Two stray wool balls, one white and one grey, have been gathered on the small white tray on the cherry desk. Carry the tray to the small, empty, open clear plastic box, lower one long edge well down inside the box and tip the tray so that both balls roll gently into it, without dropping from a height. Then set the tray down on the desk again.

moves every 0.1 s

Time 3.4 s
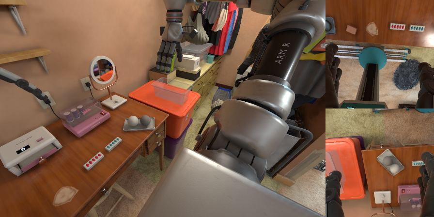C538 R511544389500600500445500417126t500425645i523574647m500574647r477574647e577495338 L405546311500600500555500583126t500576645i523426647m500426647r477426647e402504229

hold
B500497502
B500488508
B500477516
B499465523
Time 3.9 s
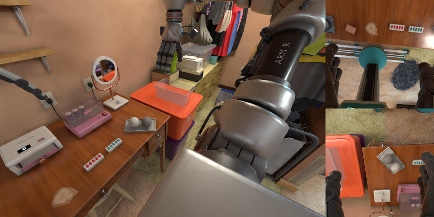C538 R511544389501600500445501417126t500425645i523574647m500574647r477574647e577495337 L405546311500600500555500583126t500576645i523426647m500426647r477426647e402504229

B498455530
B498447535
B496441539
B493438542
B492437543
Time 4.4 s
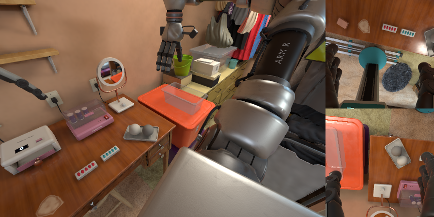C538 R511544389501600500445500417126t500425645i523574647m500574647r477574647e576495335 L405546311500600500555500583126t500576645i523426647m500426647r477426647e400504228

B490438543
B488441541
B487446537
B487454532
B489463526
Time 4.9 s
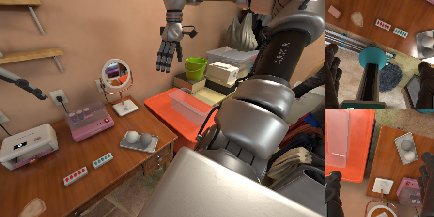C538 R511544389500600500445500417126t500425645i523574647m500574647r477574647e576495336 L405546311500600500555500583126t500576645i523426647m500426647r477426647e400504228

B492473519
B495484512
B497494505
hold
hold
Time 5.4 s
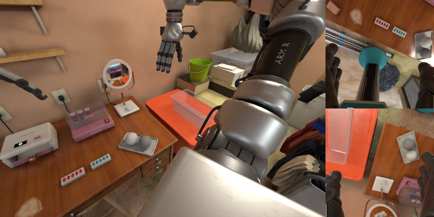C538 R511544389500600500445500417126t500425645i523574647m500574647r477574647e577495339 L405546311500600500555500583126t500576645i523426647m500426647r477426647e402504229

hold
hold
hold
hold
hold
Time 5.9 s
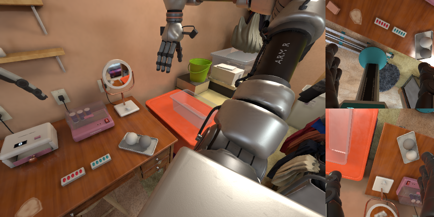C538 R511544389500600500445500417126t500425645i523574647m500574647r477574647e577495338 L405546311500600500555500583126t500576645i523426647m500426647r477426647e402504229

hold
hold
R498504500500494500500t500503500i500497500m500497500r500497500
R495508499501488500500t500509500i500491500m500491500r500491500
R491514498502479499500t500511500i500488500m500489500r500489500
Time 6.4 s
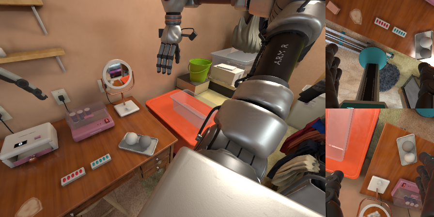C538 R510547389501600501456501410119t500431646i523567647m500567647r477567647e577496340 L405546311500600500555500583126t500576645i523426647m500426647r477426647e402504229

R487518497503471499500t500510499i500489499m500489499r500489499
R485520497503468499500t500508499i500490499m500489499r500489499
R486521498503468500500t500507500i500489500m500489500r500489500
R486521497503468500500t500506500i500488500m500488500r500488500
R487521497503467501500t500507500i500487500m500487500r500487500
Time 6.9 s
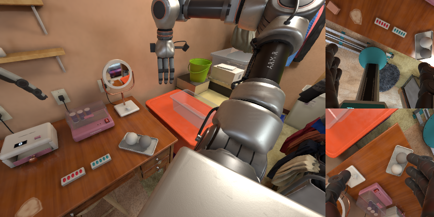C538 R502558387499600507516507402090t500442645i523549647m500549647r477549647e577504347 L405546311500600500555500583126t500576645i523426647m500426647r477426647e402504229

R487521497503467501500t500508500i500488500m500488500r500488500
R486521497503468501500t500509499i500488500m500488500r500488500
R486521497502468502500t500509499i500488500m500488500r500488500
R486522497502467502500t500510500i500488500m500488500r500488500
R487522497502467502500t500511500i500488500m500488500r500488500
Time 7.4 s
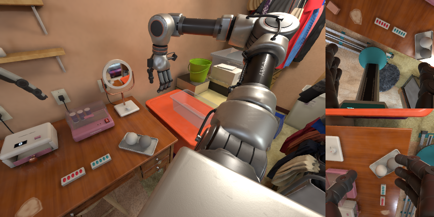C538 R494570386492599509571512431060t500454645i523531647m500531647r477531647e578516355 L405546311500600500555500583126t500576645i523426647m500426647r477426647e402504229

R487522498502468503500t500511500i500488500m500488500r500488500
R487523498502468503500t500512500i500489500m500489500r500489500
R487523498501467503500t500512500i500495500m500495500r500495500
R487524498501467503500t500512500i500496500m500496500r500496500
R488525498501468503500t500512500
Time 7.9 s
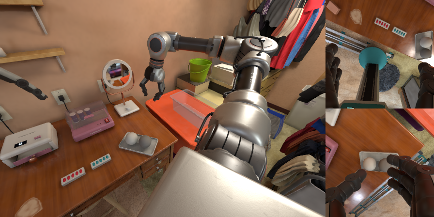C538 R487583385482598503597518486032t500470645i523520647m500520647r477520647e578530362 L405546311500600500555500583126t500576645i523426647m500426647r477426647e402504229

R488526498500468503500t500512500i500498500m500498500r500498500
R487527498499467503500t500505498i500496499m500496499r500496499
R487528499499467504500t500502500i500499500m500499500r500499500
R488529499499468504500t500503500i500499500m500499500r500499500
R489530499499468503500t500511497i500496499m500496499r500496499
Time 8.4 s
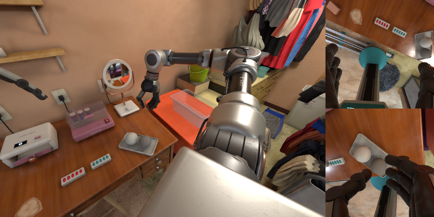C538 R480599383479597488586524545021t500479645i523517646m500517646r477517646e573538367 L405546311500600500555500583126t500576645i523426647m500426647r477426647e402504229

R488530499499467503500t500501500i500501500m500501500r500501500
R488530498498467503500t500500501
R488531498498468503500
R488530499498468503500
R489528499498470502500
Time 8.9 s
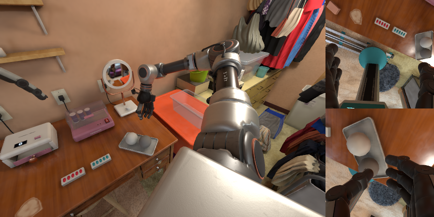C538 R474615382487596473543529585020t500480645i523518646m500518646r477518646e558535372 L405546311500600500555500583126t500576645i523426647m500426647r477426647e402504229

R491521499499478501500
R494513500499486501500
R498506500500493501500
hold
hold
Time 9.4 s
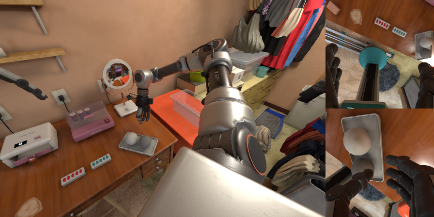C538 R472620382492595470526531592020t500480645i523518646m500518646r477518646e550534374 L405546311500600500555500583126t500576645i523426647m500426647r477426647e402504229

hold
R499506497
R499513494
R500523490
R500532487
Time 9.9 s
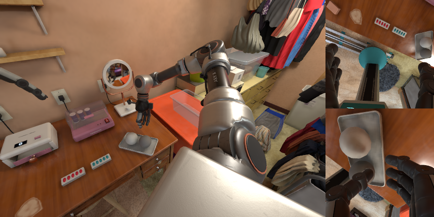C538 R472628379492595470527531591020t500480645i523518646m500518646r477518646e549536375 L405546311500600500555500583126t500576645i523426647m500426647r477426647e402504229

R499534489
R499532493
R500527496
R500521498
R500513500e492501501
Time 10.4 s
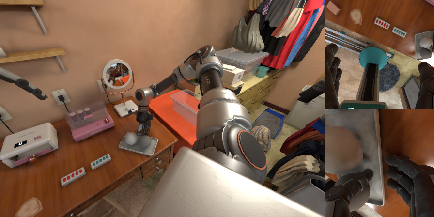C538 R471643376492595470527531591020t500480645i523518646m500518646r477518646e543540377 L405546311500600500555500583126t500576645i523426647m500426647r477426647e402504229

R500508500e494496500
hold
R501502500500499500500
hold
Ri500501501m500501501r500501501
Rt500503500i500499501m500499501r500499501
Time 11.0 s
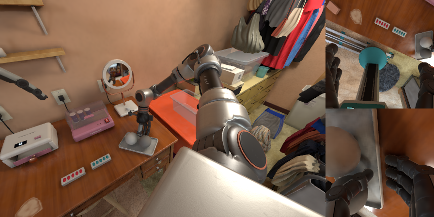C538 R471644376492595471526531592019t500480645i523517646m500517646r477517646e541540377 L405546311500600500555500583126t500576645i523426647m500426647r477426647e402504229

R500502499t500506500i500496501m500496501r500497501
R500503498r500496500
Rt500506500i500495500m500495500r500495500
R500504499t500506500i500495500m500495500r500496500
Rt500505500i500496500m500496500r500496500
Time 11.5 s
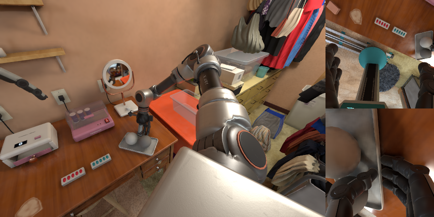C538 R471645376492595471526531592004t500488645i523509646m500509646r477510646e541540377 L405546311500600500555500583126t500576645i523426647m500426647r477426647e402504229

R501503500t500506500i500496501m500496501r500497501
R501504500t500501500i500501501m500501501r500497501
Rr500496500
R500505499t500511495i500497499m500497499r500498499
Rt500520490i500492497m500492497r500494497
R500505499t500527484i500488495m500488495r500491495
Rt500526485r500490495
Rt500525486
hold
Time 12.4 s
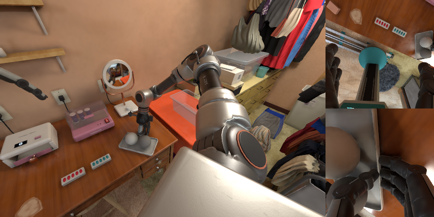C538 R471645376492595470526531592000t500491645i523507646m500507646r477507645e541540377 L405546311500600500555500583126t500576645i523426647m500426647r477426647e402504229

R501504500
R501500500
R501494500
R500484500
R500475499
R500468499
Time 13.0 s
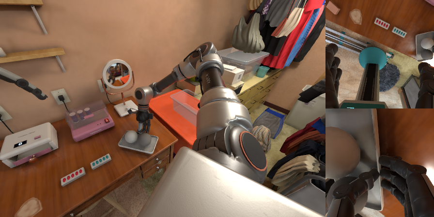C538 R471639375492595471526530592000t500491645i523507646m500507646r477507646e544537376 L405546311500600500555500583126t500576645i523426647m500426647r477426647e402504229

R500465500
R500469500499500500500
R499476500
R500487500
R500496500
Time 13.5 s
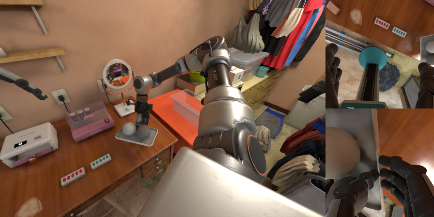C538 R471625375492595471526530592000t500491645i523507646m500507646r477507646e548532374 L405546311500600500555500583126t500576645i523426647m500426647r477426647e402504229

hold
hold
R503495503499501500500
R508490506499502500500
R517482511500503500500
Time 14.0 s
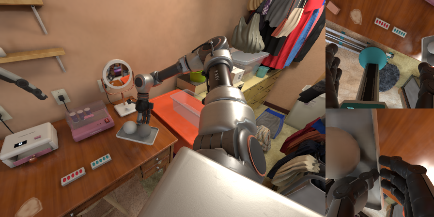C538 R473623377491595470527531591000t500491645i523507646m500507646r477507646e551533373 L405546311500600500555500583126t500576645i523426647m500426647r477426647e402504229

R525476515500504500500
R533474521500506500500
R539477525499508500500
R537484524499507500500
R534490522499506499500e531558493
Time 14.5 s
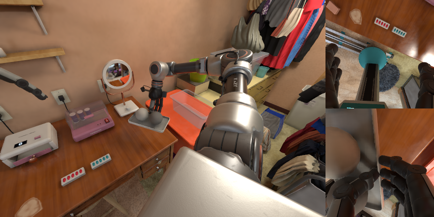C538 R490611388487595472537531587000t500491645i523507646m500507646r477507646e572543368 L405546311500600500555500583126t500576645i523426647m500426647r477426647e402504229

R532493521500506499500e520586493
R537496524500507499500e511578490
R545497528499508498500e510543488
R548497529499509498500e514512489
R548497528500509499500e516499490
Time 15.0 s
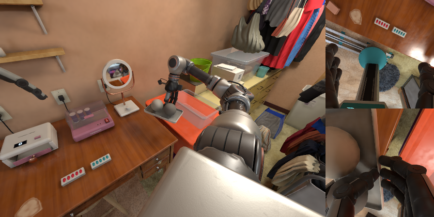C538 R512609402483595473550532581000t500491645i523507646m500507646r477507646e580575363 L405546311500600500555500583126t500576645i523426647m500426647r477426647e402504229

R548498529500509499500e513498492
R547499531500509499500e510496494
R546500531500508499500e507494496
R546499530500508499500
R547499530501509499500
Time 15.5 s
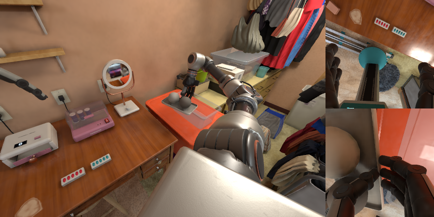C538 R538609418479595476563532571000t500491645i523507646m500507646r477507646e585574360 L405546311500600500555500583126t500576645i523426647m500426647r477426647e402504229

R547501530501509499500
R546504530500509499500
R544506530500509498500
R539509527501507498500
R532510521501506499500
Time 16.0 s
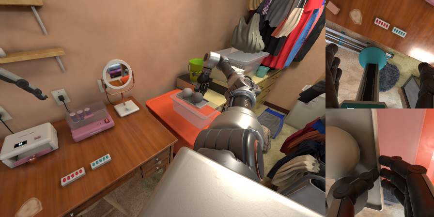C538 R562612434476595479573532560000t500491645i523507646m500507646r477507646e582566363 L405546311500600500555500583126t500576645i523426647m500426647r477426647e402504229

R523508515501504499500
R515504511501503499500
R508500506
hold
hold
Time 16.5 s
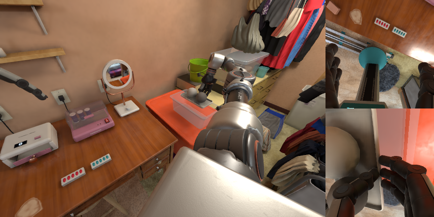C538 R569614438475595481577531556000t500491645i523507646m500507646r477507646e577560367 L405546311500600500555500583126t500576645i523426647m500426647r477426647e402504229

hold
R500506500500500501500
R500513500
R500518499500500500500
R498520498501500498500t500523486i500488494m500488494r500489495
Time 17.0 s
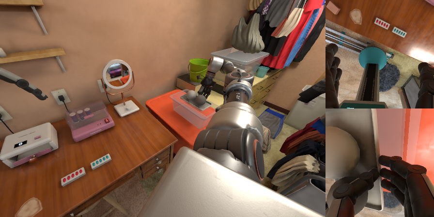C538 R569621438476595481577531557000t500491645i523507646m500507646r477507646e578561366 L405546311500600500555500583126t500576645i523426647m500426647r477426647e402504229

R497518497504500494500
R497513498508500490500
R499509499510500487500
R499507499511500486500
R499506499511500486500
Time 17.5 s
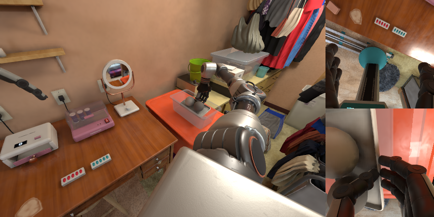C538 R568628438498600498580503559000t500491645i523506645m500507646r477507646e587571359 L405546311500600500555500583126t500576645i523426647m500426647r477426647e402504229

R499506499511500487500
R498505499510500487500
R498504499509500488500
R499503499509500489500
R500502499508500490500
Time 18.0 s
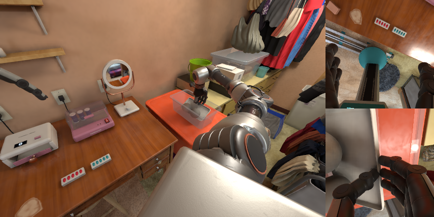C538 R568631438522596517577472557000t500491645i523506645m500507645r477507646e592575354 L405546311500600500555500583126t500576645i523426647m500426647r477426647e402504229

R500501500507500490500
R500500500506500491500
R500499500506500491500e501504498
R501498500507500491500e500509498
R501497501507500491500
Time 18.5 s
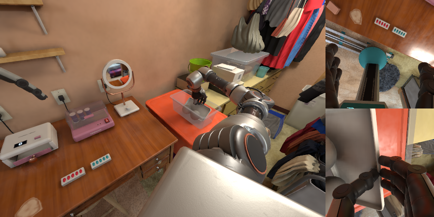C538 R569630439539587529570451552000t500491645i523506645m500507645r477507646e593576353 L405546311500600500555500583126t500576645i523426647m500426647r477426647e402504229

R501496500507500490500
R500494500508500489500
R499494500509500488500
R499494499509500488500
R500494499508500489500
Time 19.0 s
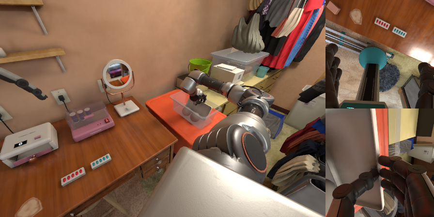C538 R570627439557571542557429542000t500491645i523506645m500507645r477507646e593574353 L405546311500600500555500583126t500576645i523426647m500426647r477426647e402504229

R500494500507500491500
R501495500506500492500
R500497500503500495500
hold
R500499500
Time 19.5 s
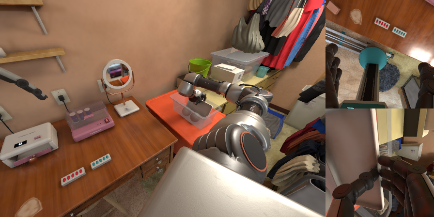C538 R570625439563562547550422537000t500491645i523506645m500507645r477507646e592572355 L405546311500600500555500583126t500576645i523426647m500426647r477426647e402504229

hold
R500499500
R500491500501500499500
R499480500
R498464498498500503500
R496449496495501507500
